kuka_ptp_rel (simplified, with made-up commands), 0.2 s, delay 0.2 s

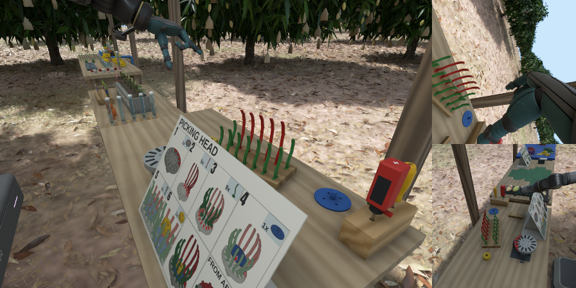R joints -53 24 -35 80 -35 36 28, 609 154 398, 32 -41 -86, 95 20 26, 61, tips 13 -11 103, 13 89 104, 5 37 62. Torso joints 592. Base. Camera 364 -444 479, 44 77 -46, 87 -49 0

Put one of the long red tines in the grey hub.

PTP_REL {A1 -0.11, A2 0.06, A3 -0.01, A4 -0.05, A5 -0.08, A6 0.09, A7 0.12}
SET_base({forward 30.3, left 1.3, turn_left -0.04})
